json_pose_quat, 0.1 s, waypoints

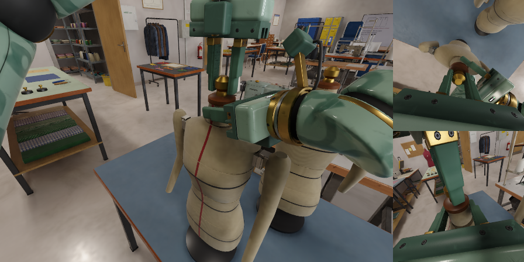R 478 150 447, 44 86 -27, 89 -45 1, 47. L 477 149 493, -1 1 -100, -10 -99 -1, 27. Base. Head 29 30. Camera 190 44 576, 76 42 -50, 48 -88 0
{"right": {"position": [0.478, 0.150, 0.447], "rotation": [0.312, -0.677, -0.419, -0.518], "gripper": 0.047}, "left": {"position": [0.477, 0.149, 0.493], "rotation": [0.006, -0.999, 0.050, 0.004], "gripper": 0.027}, "base": [0.000, 0.000, 0.000], "head": [0.503, 0.525]}

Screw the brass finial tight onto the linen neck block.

{"right": {"position": [0.478, 0.151, 0.447], "rotation": [0.322, -0.676, -0.418, -0.515], "gripper": 0.037}, "left": {"position": [0.477, 0.149, 0.494], "rotation": [-0.001, -0.920, 0.391, 0.002], "gripper": 0.000}, "head": [0.491, 0.530]}
